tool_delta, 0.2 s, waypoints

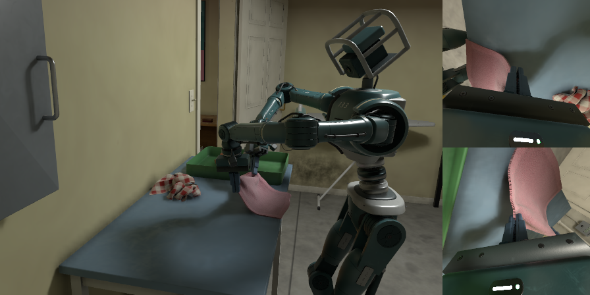R 142 478 1473, -10 80 -60, 55 -45 -70, 3. L 61 465 1243, 13 99 7, -96 11 24, 2. Base. Camera 561, 0 25 97, 100 -2 0

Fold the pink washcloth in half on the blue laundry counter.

R494480511504501511499 L502522516497499500498
